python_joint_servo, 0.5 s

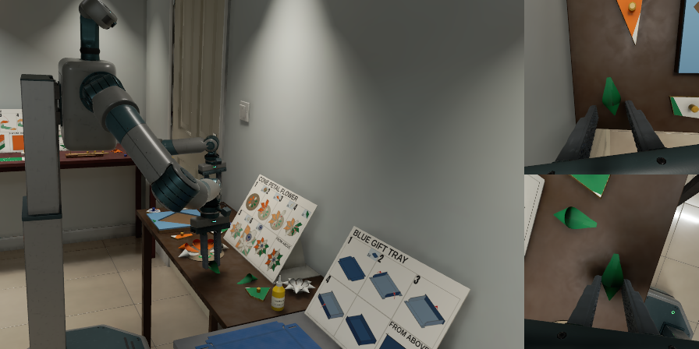R joints 30 61 -67 122 -135 83 138, 395 -362 42, 3 -12 -99, -98 -21 0, 35. L joints 33 31 -33 85 39 -95 126, 638 322 59, 9 2 -100, -98 -19 -9, 47. Torso joints 833. Camera -122 -1799 758, 42 87 -25, 91 -41 7
right.servo_j([0.521, 1.060, -1.175, 2.127, -2.355, 1.452, 2.413])
right.gripper.move(0.035)
left.servo_j([0.576, 0.537, -0.575, 1.488, 0.674, -1.657, 2.202])
left.gripper.move(0.047)
torso.move(0.833)

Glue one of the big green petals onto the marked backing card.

right.servo_j([0.672, 1.079, -1.366, 2.274, -2.403, 1.388, 1.581])
right.gripper.move(0.031)
left.servo_j([0.577, 0.538, -0.575, 1.490, 0.674, -1.660, 2.202])
torso.move(0.832)
